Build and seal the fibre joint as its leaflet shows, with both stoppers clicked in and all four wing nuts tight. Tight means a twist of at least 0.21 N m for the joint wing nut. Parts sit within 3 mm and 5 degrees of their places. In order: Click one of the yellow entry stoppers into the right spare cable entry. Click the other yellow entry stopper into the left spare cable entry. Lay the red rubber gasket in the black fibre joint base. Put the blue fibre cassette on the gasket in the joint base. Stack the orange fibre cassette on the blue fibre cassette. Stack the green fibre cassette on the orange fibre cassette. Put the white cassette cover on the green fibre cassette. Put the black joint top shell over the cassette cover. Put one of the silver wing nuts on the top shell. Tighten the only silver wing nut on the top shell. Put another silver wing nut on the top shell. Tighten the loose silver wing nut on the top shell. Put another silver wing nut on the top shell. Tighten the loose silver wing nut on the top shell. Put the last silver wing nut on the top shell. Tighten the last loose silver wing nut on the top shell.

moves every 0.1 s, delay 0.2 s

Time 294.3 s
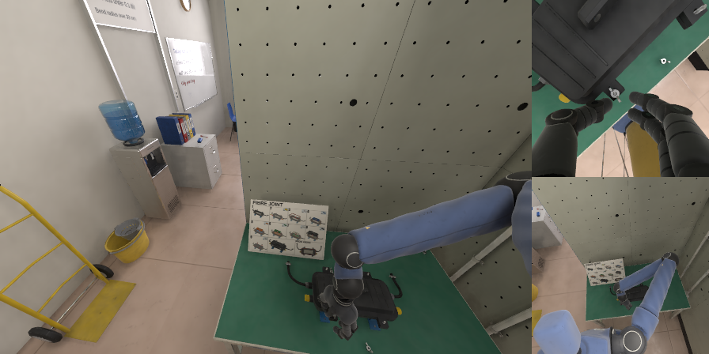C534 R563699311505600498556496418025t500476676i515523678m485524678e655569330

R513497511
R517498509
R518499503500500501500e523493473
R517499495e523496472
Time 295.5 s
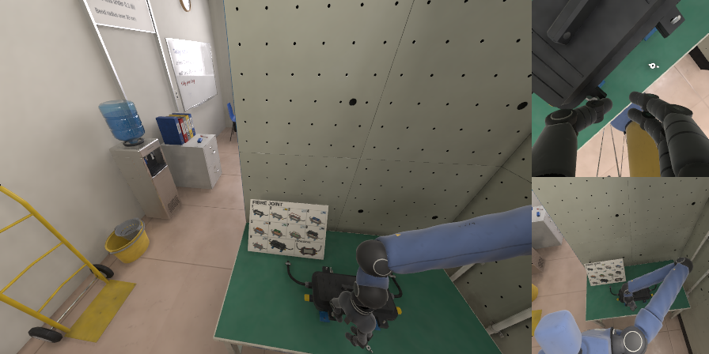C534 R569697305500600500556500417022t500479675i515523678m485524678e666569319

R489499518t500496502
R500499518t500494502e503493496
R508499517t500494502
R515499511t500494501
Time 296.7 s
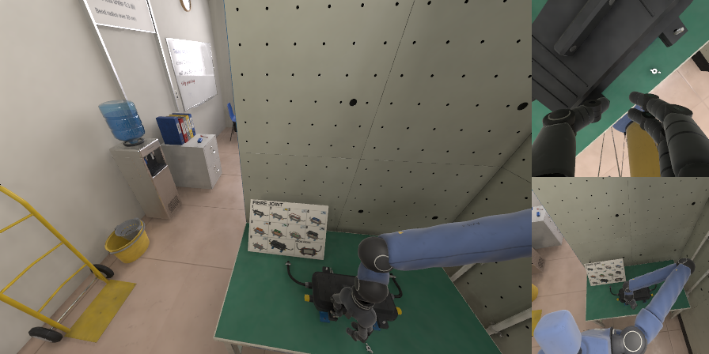C534 R574698307500600500556500417029t500472677i515523678m485524678e670568314

R477499503
R483499512
R490499518t500496501
R500499519t500495501
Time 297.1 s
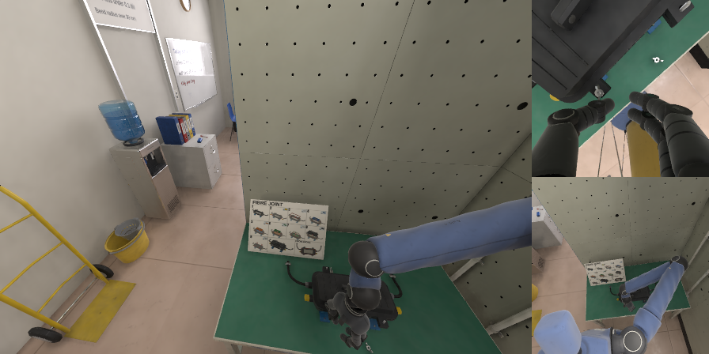C534 R566698307500600500556500417021t500480676i515523678m485524678e662569323

R508499518t500494501
R515499511t500494501
R518500504t500496501e520494477
R518500494
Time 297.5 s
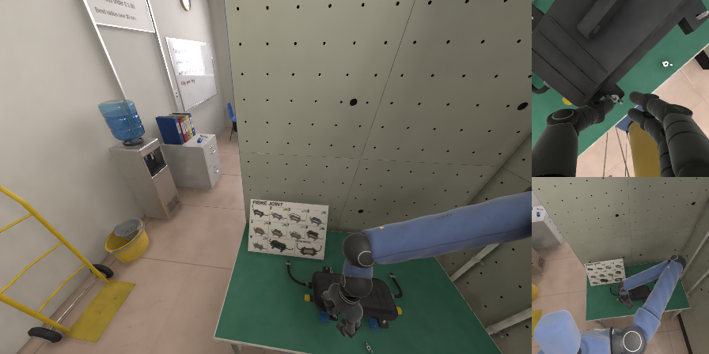C534 R567698314500600500557500418026t500475676i515523678m485524678e665567320

R514499486t500501500
R507499480t500503500
R498499479t500505499
R488499481t500506499
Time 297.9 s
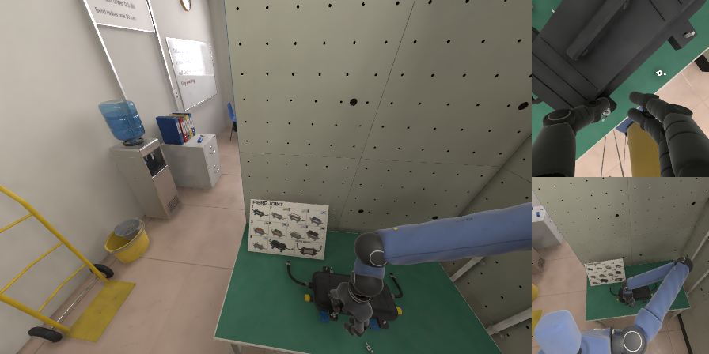C534 R574698311500600500557500418031t500470678i515523678m485524678e671567312

R481499486t500505499
R478499496t500503499
R478499505e481500521
R482500513
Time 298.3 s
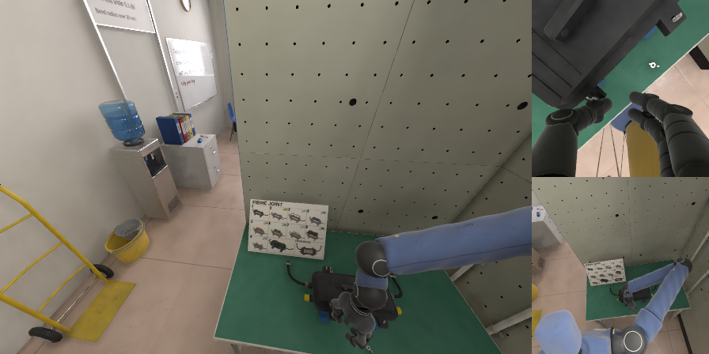C534 R569698305500600500556500417023t500478676i515523678m485524678e666570318

R489500518t500496501
R500499519
R509499517t500494502
R515499511t500495502
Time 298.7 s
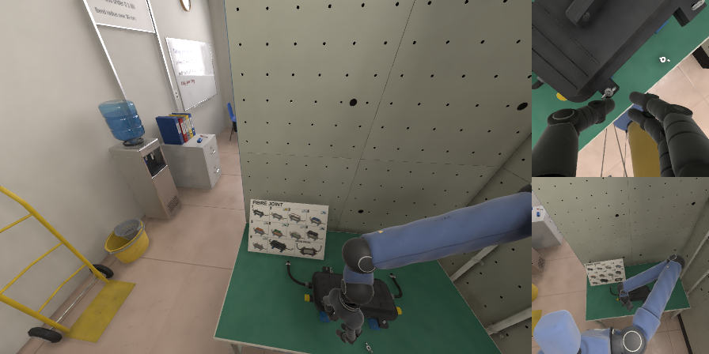C534 R565698311500600500557500418022t500479675i515523678m485524678e662568323

R519499503t500496501
R518499493
R514499486t500501500
R506499481t500503499
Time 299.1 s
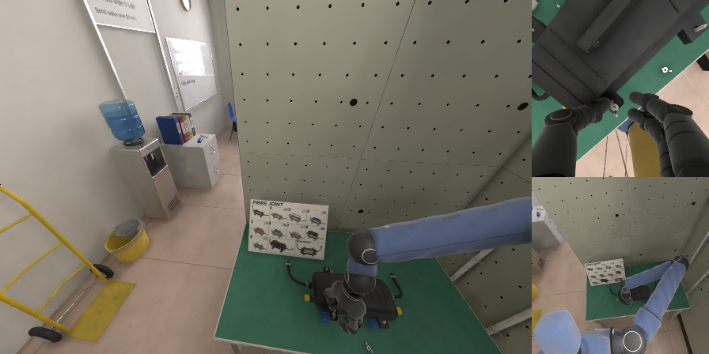C534 R572698314500600500557500418031t500470678i515523678m485524678e669567315

R498500479t500505499e504503495
R489500481t500506499
R480499486t500505499
R477499496t500503499
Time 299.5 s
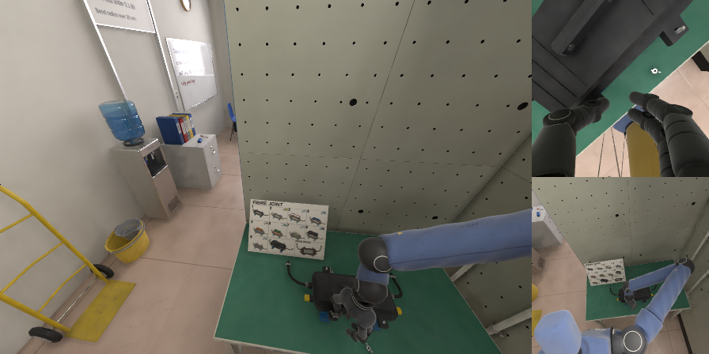C534 R573699307500600500556501417028t500473677i515523678m485524678e670568314

R478499504
R484499512
R491499518t500497501
R501500519t500496501e504492496
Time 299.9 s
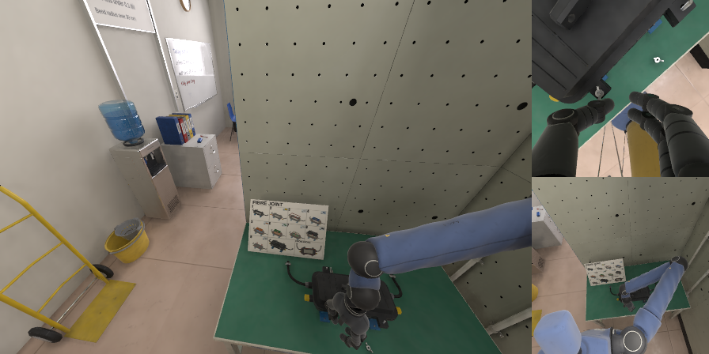C534 R566698307500600500556500417022t500479675i515523678m485524678e662570323

R508500516t500495502e511493488
R514499510t500494502e518495480
R517499504e521495477
R512499500t500499500e515498482
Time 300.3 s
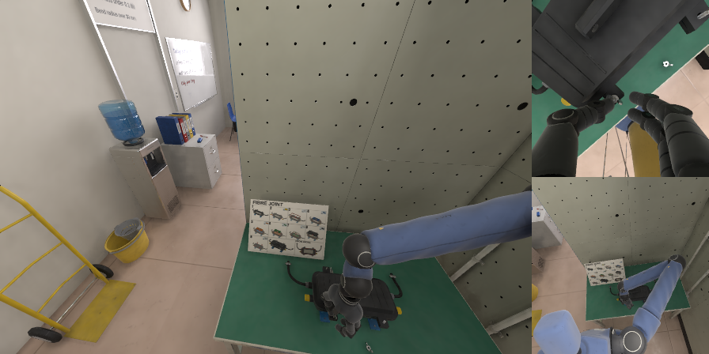C534 R567699314500600500557500418026t500475677i515523678m485524678e665567320

Re508499491
Rt500503499
Rt500505499
Rt500506499
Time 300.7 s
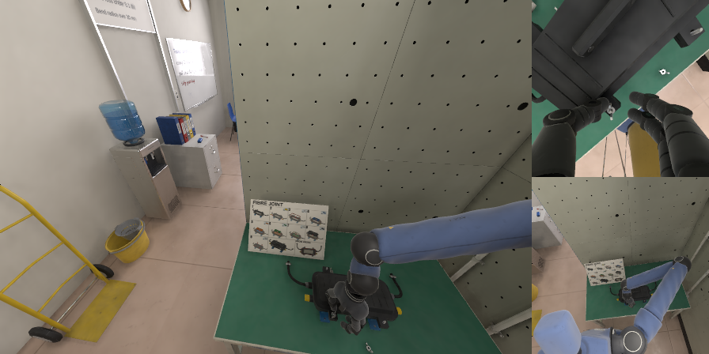C534 R571699314500600500557500418031t500470678i515523678m485524678e668566317

Rt500506498
R501499497t500507498
R506499491t500507498
R510499484t500508498
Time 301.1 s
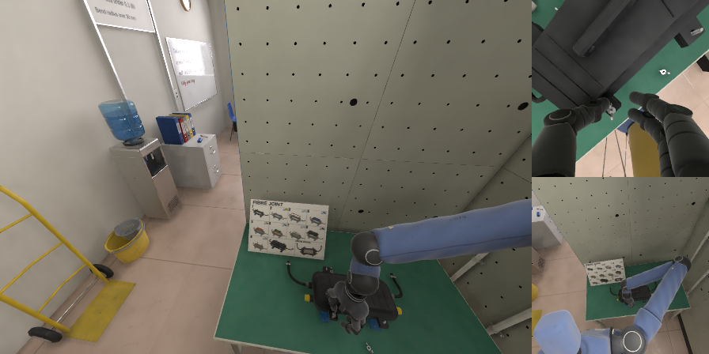C534 R571699314500600500557500418030t500471678i515523678m485524678e668566316

R508499486t500509498
Rt500513497
Rt500517496
Rt500519495
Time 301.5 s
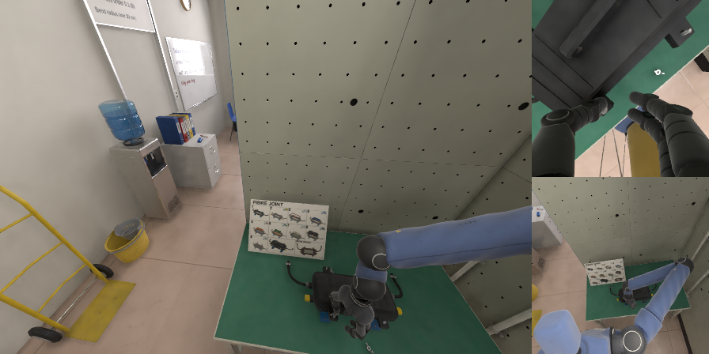C534 R574698311499600501556501417036t500465679i515523678m485524678e671567312

Rt500520494
Rt500522493
Rt500523493
R500500491t500524493
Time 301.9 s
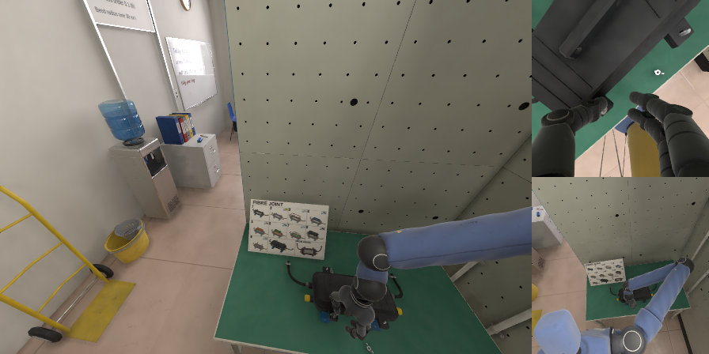C534 R574698311500600501556501417034t500467678i515523678m485524678e671567312

R498499485t500524492
R498499483t500524492
Rt500526491
Rt500527491
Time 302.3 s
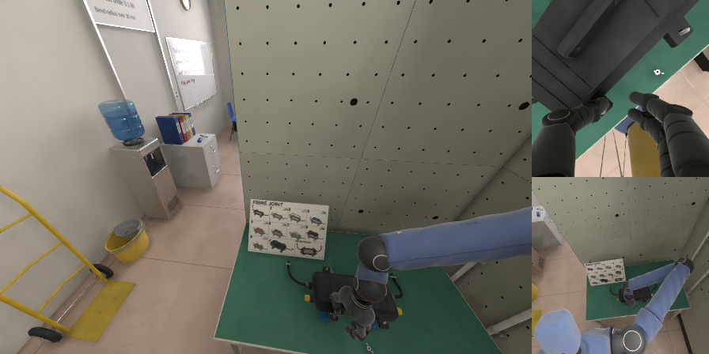C535 R574698310500600502556501417032t500469678i515523678m485524678e671567312

Rt500528490
Rt500530490
Rt500531489
Rt500532488
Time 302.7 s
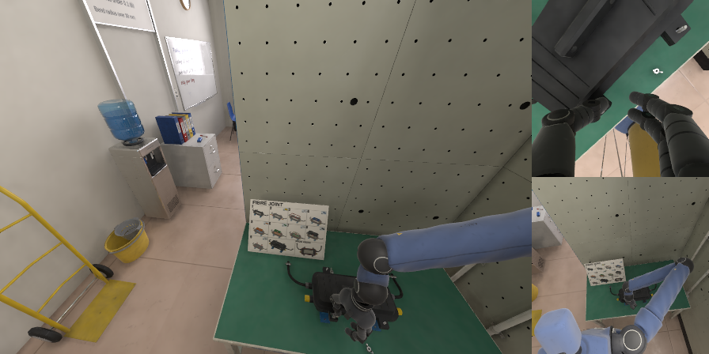C535 R574698309500600502555502416033t500468678i515523678m485524678e671567311

Rt500532488
Rt500532487
Rt500529488
Rt500494503
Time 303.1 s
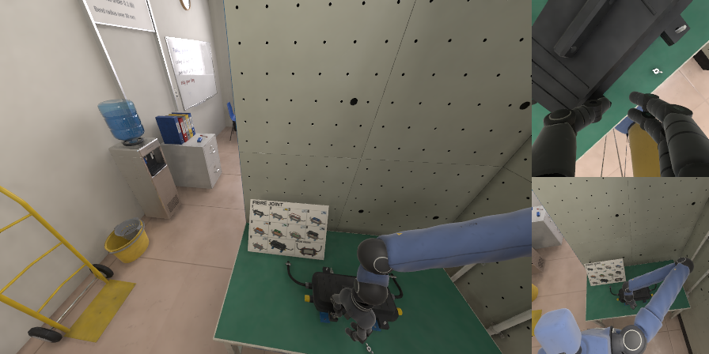C535 R574699308500600501555501416017t500484674i515523678m485524678e671568311

R499499504t500478509
R501500509t500477509
R501499512
R497497512t500492503
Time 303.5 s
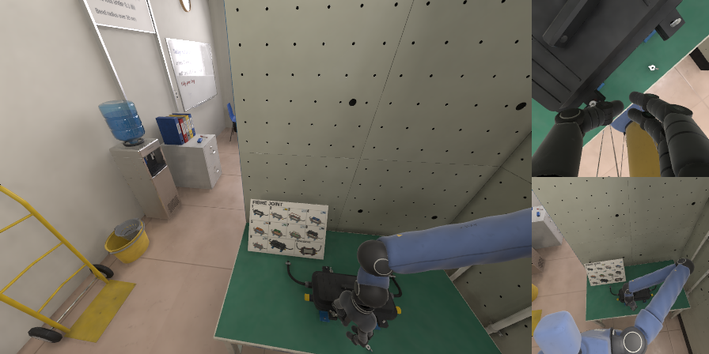C534 R574699308500600500556500417016t500485673i515523678m485524678e671568313

R494493511t500490503
R493487507t500490503
R498483501500499500500t500497501
R504483496500496500500t500501500e510486488
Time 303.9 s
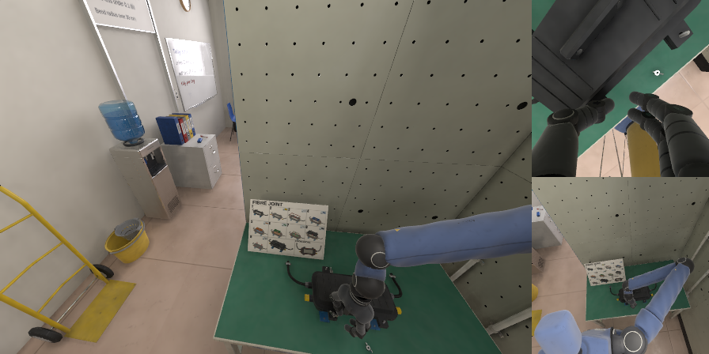C534 R573697313500600500556500417026t500475677i515523678m485524678e669565314

R515495487500490500500
R527513479500483500500
R534526474500477500500
R535531473500473500500e530517445
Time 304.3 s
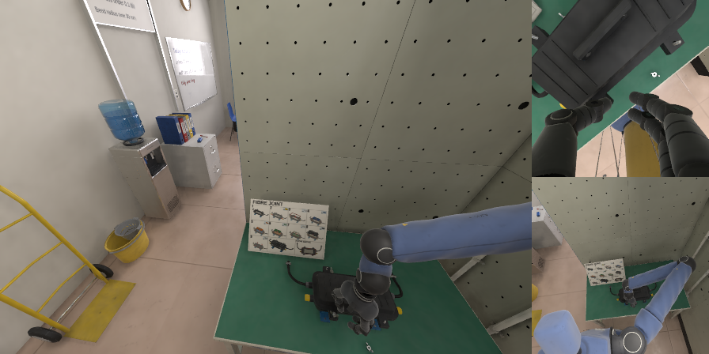C534 R578693310500600500565500424027t500474677i515523678m485524678e677563305

R532533474500473500500
R529532476500476500500
R525527479500481500500
R518520484501486500500e516514454
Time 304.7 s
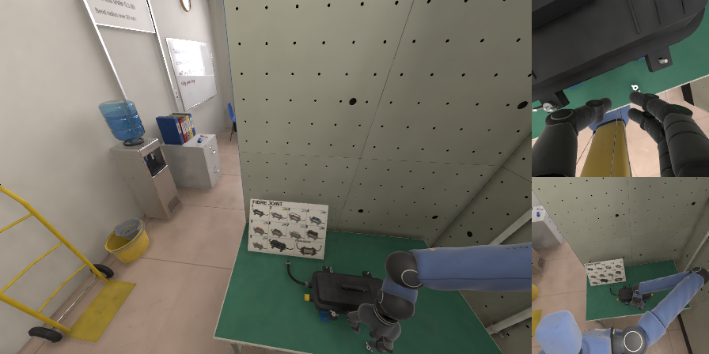C534 R592707300500600500589500454026t500475677i515524678m485524678e687571285

R510511491501492500500e511512465
R504504495e505505481
Re502501491
hold
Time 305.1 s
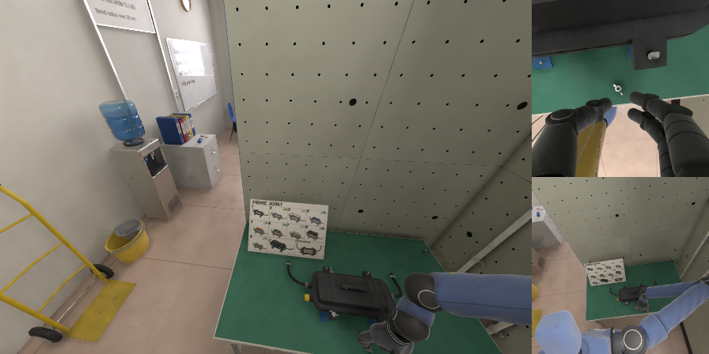C534 R599716294500600500595500470026t500475677i515524678m485524678e691576273

hold
hold
hold
hold
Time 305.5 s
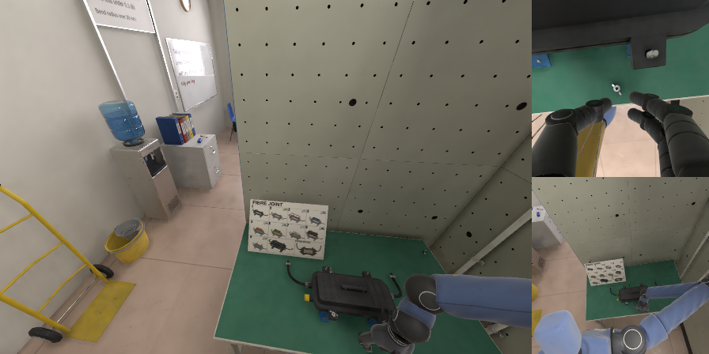C534 R599716294500600500595500470026t500475677i515524678m485524678e692576273

R499508498t500503499i500498499m500499500e501509491
R498517498t500512496i500491497m500492498e500518490
R499521498t500503499i500497499m500498499e499518492
R499518499t500510497i500492498m500492498e499511495
R499514499500500500500t500497502i500501502m500500501e499508497
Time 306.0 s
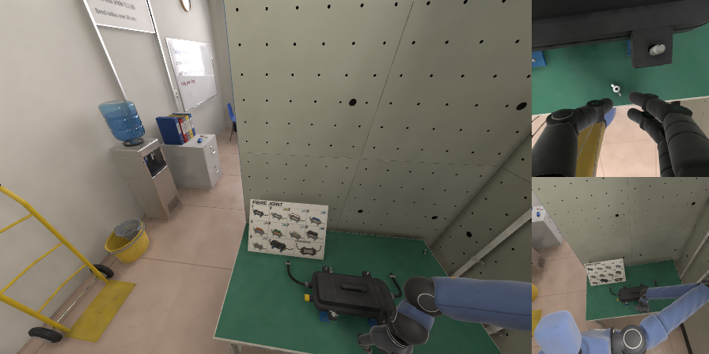C534 R599720294500600500595500470015t500481675i515519677m485520677e691582272

R498511499t500504499i500498499m500497499
R498505499t500495502i500503501m500503501
R499500499m500502501
hold
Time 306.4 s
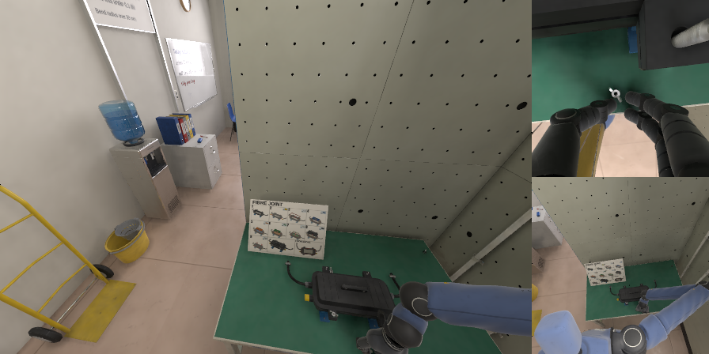C534 R599727294500600500595500470011t500483675i515517677m485517677e690585272

Ri500501501
Rt500502501i500498501m500497501
Rt500504500i500496500m500496500
Rt500504500i500495500m500495500
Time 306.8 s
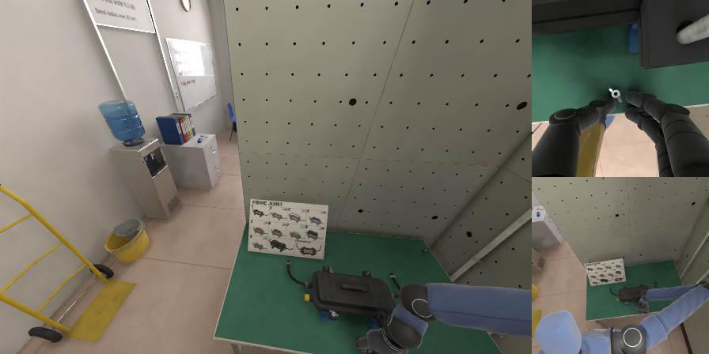C534 R599726294500600500595500470016t500480676i515519678m485519678e690584272

Rt500505500i500495500m500494500
Rt500504500i500495500m500495500
Rt500504500i500495500m500495500
Rt500504500i500495500m500495500
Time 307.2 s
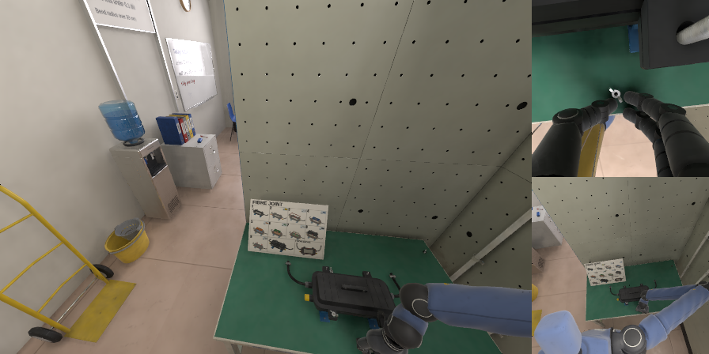C534 R599726294500600500595500470006t500485676i515514678m485513678e691584272

Rt500504500i500495500m500495500
Rt500499500i500499500m500499500
Rt500504498i500496498m500496498
Rt500508496i500493497m500494497
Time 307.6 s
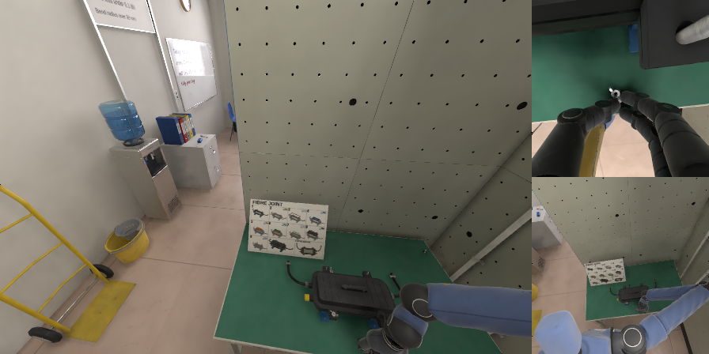C534 R599726294500600500595500470000t500489676i515508678m485508678e691584272

Rt500511495i500492496m500492496
Rt500509496
Ri500492497m500495498
Rt500507497
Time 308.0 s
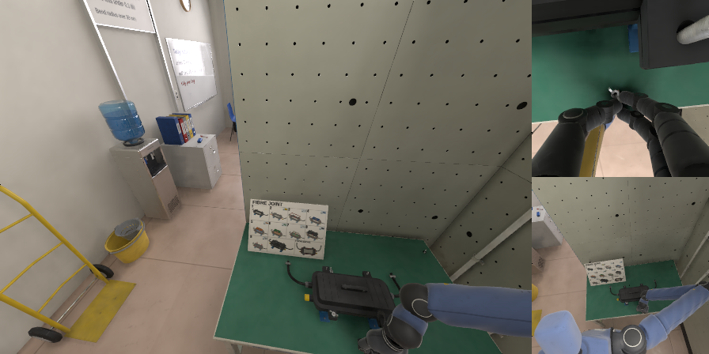C534 R599727294500600500595500470000t500492675i515507677m485504676e690584272

hold
hold
hold
hold
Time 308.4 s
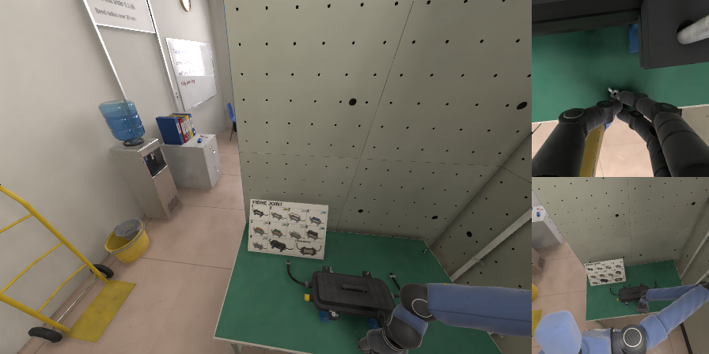C534 R599727294500600500595500470000t500492675i515507677m485504676e690584272

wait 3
R499488499
R499475500500502499500
R500461502501505498500i500492496
R502451504501509498500e505475493
R505446507500512497500e505472496
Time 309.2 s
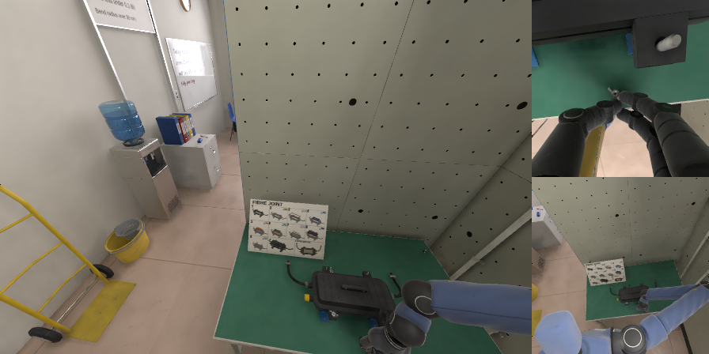C534 R600717294501600501594499467000t500492675i515507677m485504676e692580270

R509445512500515496500e504471498
R513451517501515496500e503472496
R515462519501513496500e504479494
R511485513500509497500e501491498
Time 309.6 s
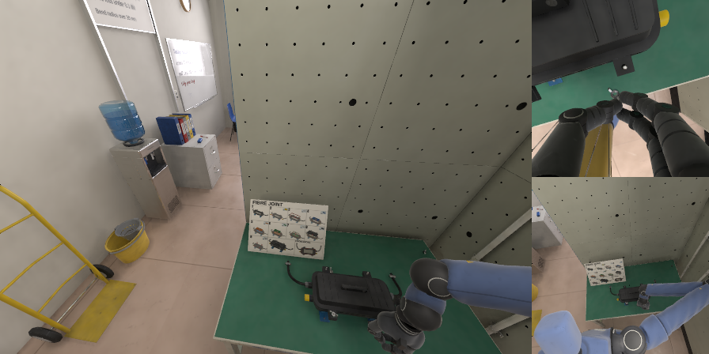C534 R604696299505600502586497449000t500492675i515507677m485504676e694569269

R504506505499505498500
R500510502
hold
hold
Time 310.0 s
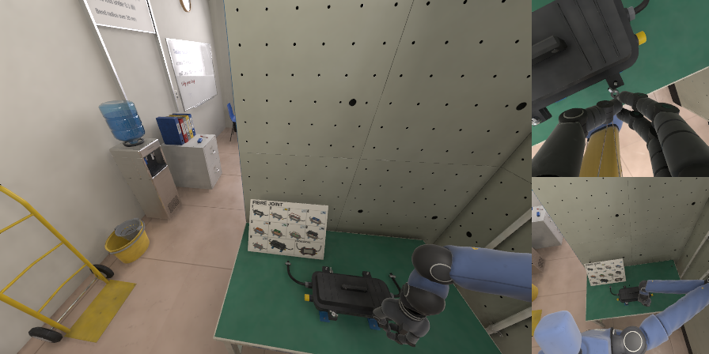C534 R607695303507600501581495442000t500492675i515507677m485504676e693567270

hold
hold
hold
hold
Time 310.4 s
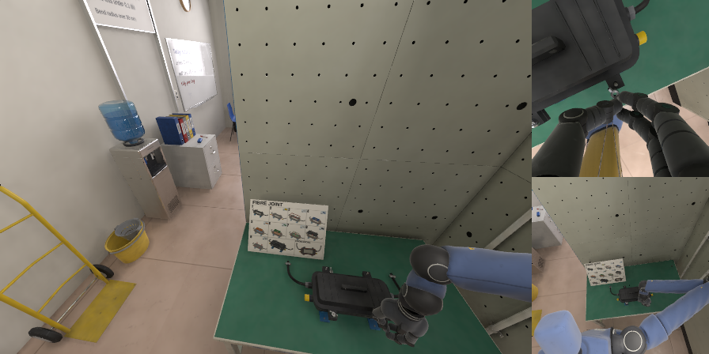C534 R607695303508600501581495442000t500492675i515507677m485504676e693567271

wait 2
R503499504
R507499509499500501500
R505499507
hold
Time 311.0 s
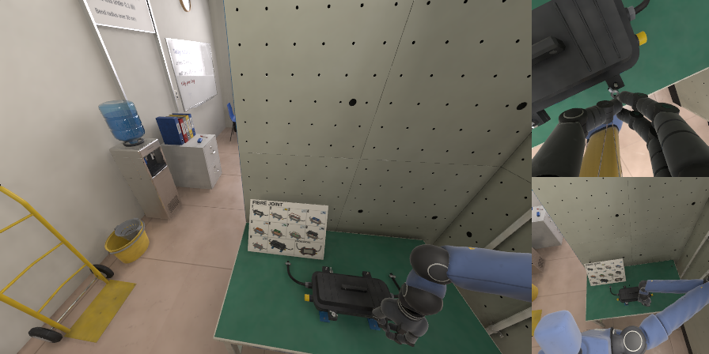C534 R608695304507600501581495442000t500492675i515507677m485504676e694567269

hold
R498498499500500500500
hold
hold
hold
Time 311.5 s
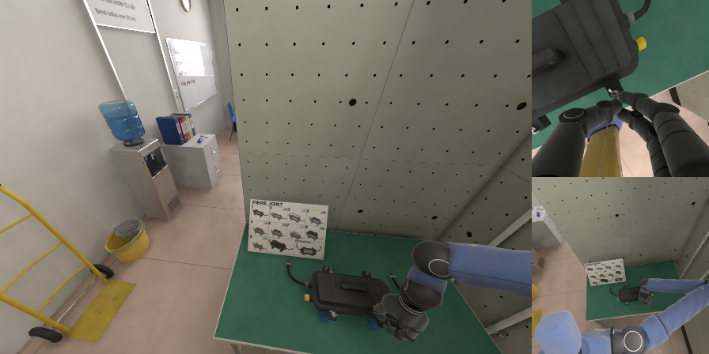C534 R609695306506600500581495442000t500492675i515507677m485504676e694567269

R499500499
R499501499
R499501499
R499501499
R499501499
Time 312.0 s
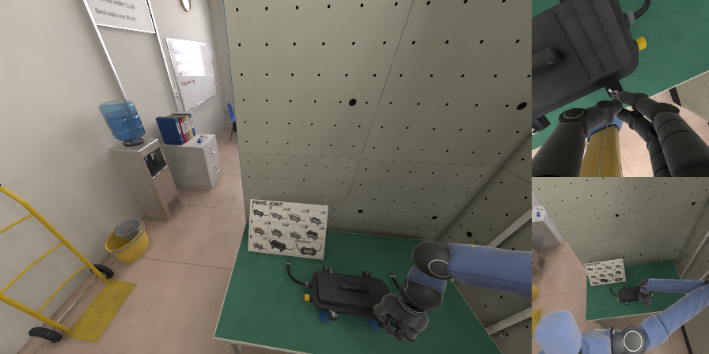C534 R609696306506600500581495442000t500492675i515507677m485504676e694567269

R499501499
R499501499
R499502499
R499503499
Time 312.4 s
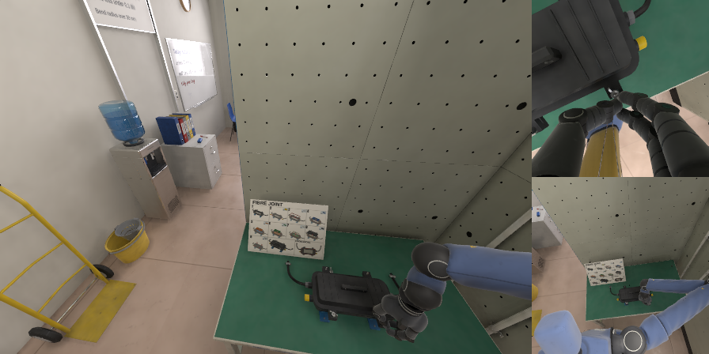C534 R609697306506600500581495442000t500492675i515507677m485504676e694568269

R498503499
R498502499t500505498i500493497m500497499
Rt500504499i500494498m500498499
hold
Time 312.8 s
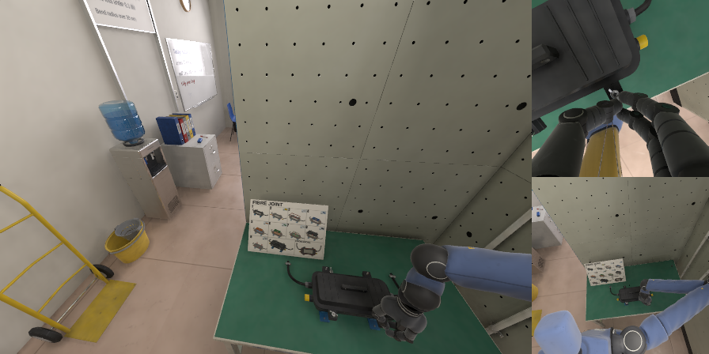C534 R609698306506600500581495442000t500492675i515507677m485504676e694569269

Rm500497499
Rt500505498i500493497
Rt500503499i500497498m500498499
Rt500500499i500500499m500500499
Rt500498500i500502500m500502500
Rt500497500i500503500m500503500
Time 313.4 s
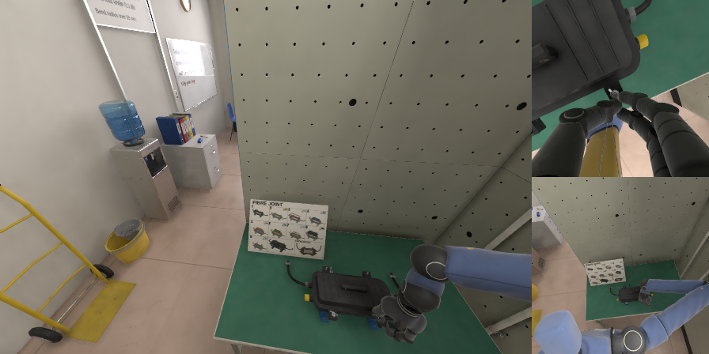C534 R609698306506600500581495442000t500491676i515507678m485504677e694569269

Rt500496500i500504500m500504500
Rt500491500i500508500m500510500
Rt500485500i500513500m500515501
Rt500489501i500511501m500513502
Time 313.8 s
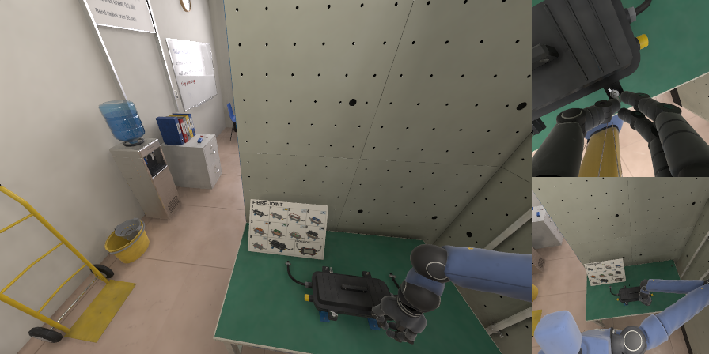C534 R609698306506600500581495442000t500487675i515511677m485508676e694569269

Rm500509501
hold
Rm500502500
Ri500501500
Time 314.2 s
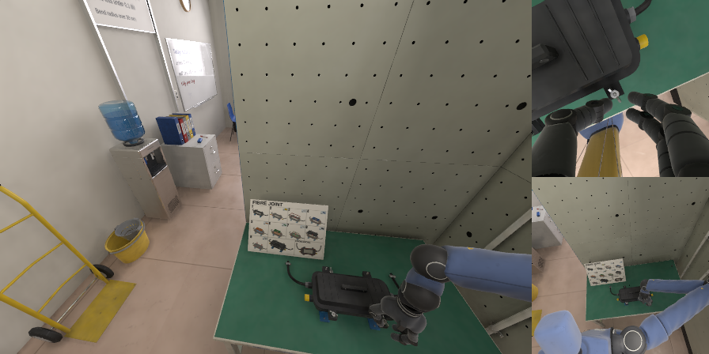C534 R609698306506600500581495442025t500475676i515522678m485522678e694569269

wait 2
R499498500500500501500
R499496500500500503500
R502495504500500504500
R505495511500500504500
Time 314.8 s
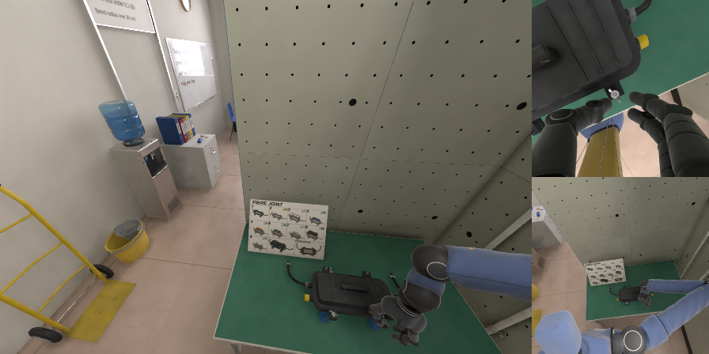C534 R609698306504600500581496442026t500475676i515523678m485523678e694568266

R509497515500500503500
R514498514
R517498506
R519498497
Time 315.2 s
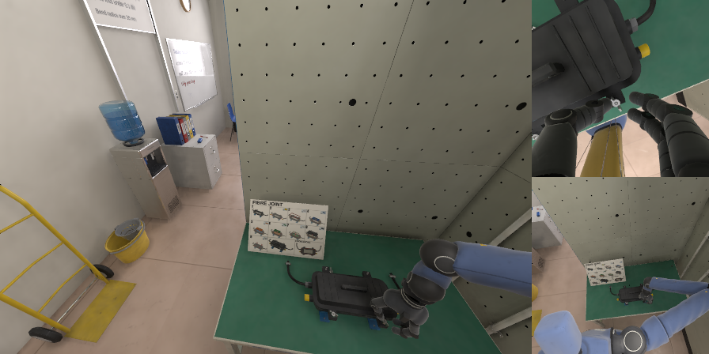C534 R614697312500600500581500442027t500473677i515523678m485523678e696567261

R516499488
R511499481t500503500
R501499478t500504500
R492499479t500504499
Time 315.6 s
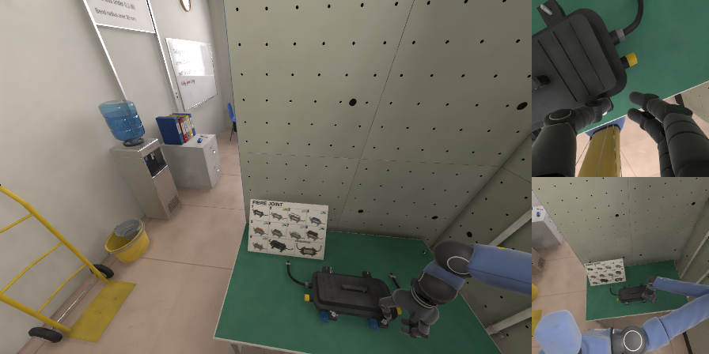C534 R620697308500600500581500442028t500473677i515523678m485523678e698566251

R484500484e500499502
R478500492
R478499502
R480499511t500496501
